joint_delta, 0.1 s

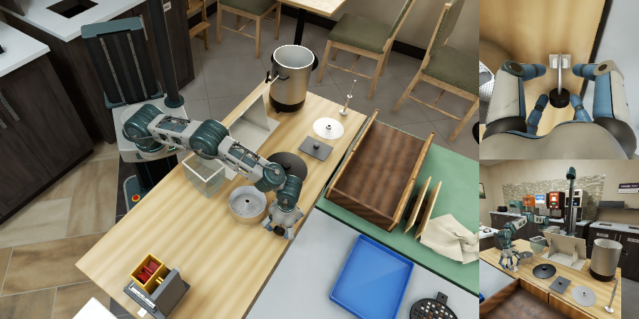R joints -10 -32 68 48 -9 63 53, 596 403 788, -5 5 -100, 100 -5 -5, 71, tips 0 -45 158, 46 0 158, 0 45 158, -45 0 158. Torso joints 571. Base. Camera 1052 59 1862, -58 22 -78, 34 94 1

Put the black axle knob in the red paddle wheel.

R500500500500500500500493t500500500i500500500m500493500r506500500 B500500500
